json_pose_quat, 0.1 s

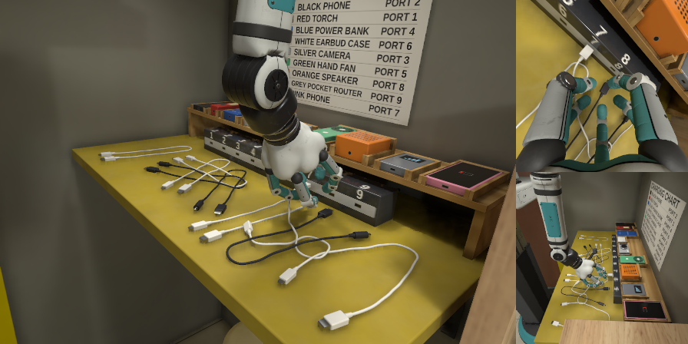R 497 -191 62, 64 9 -76, -10 -98 -20, 39, tips 0 -28 147, 27 -9 147, 16 22 147, -16 22 146, -26 -9 146. Base. Camera 28 -582 300, 62 71 -34, 77 -64 5
{"arm": {"position": [0.497, -0.191, 0.062], "rotation": [0.076, -0.936, 0.082, -0.335], "gripper": 0.039, "thumb": [0.000, -0.028, 0.147], "index": [0.027, -0.009, 0.147], "middle": [0.016, 0.022, 0.147], "ring": [-0.016, 0.022, 0.146], "little": [-0.026, -0.009, 0.146]}, "base": [0.000, 0.000, 0.000]}

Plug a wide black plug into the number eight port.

{"arm": {"position": [0.499, -0.191, 0.061], "gripper": 0.036, "thumb": [0.000, -0.025, 0.147], "index": [0.024, -0.008, 0.147], "middle": [0.014, 0.020, 0.147], "ring": [-0.014, 0.020, 0.146], "little": [-0.023, -0.008, 0.146]}}
